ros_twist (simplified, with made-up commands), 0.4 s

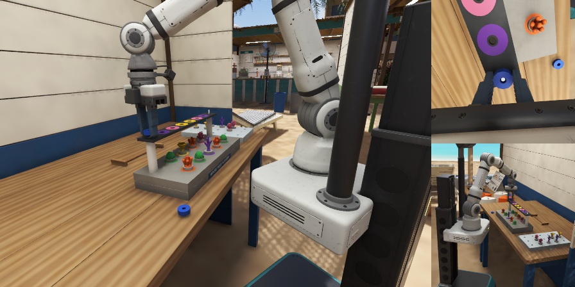R 302 443 171, 0 0 -100, -94 -33 0, 28. Base. Camera -263 633 314, 77 -56 -31, -59 -80 -2

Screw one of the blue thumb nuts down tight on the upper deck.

twist: {linear: {x: 0.000, y: 0.000, z: -0.001}, angular: {x: 0.00, y: 0.00, z: -2.23}}
gripper: {position: 0.018}
cmd_vel: {linear: {x: 0.000, y: 0.000}, angular: {z: 0.000}}
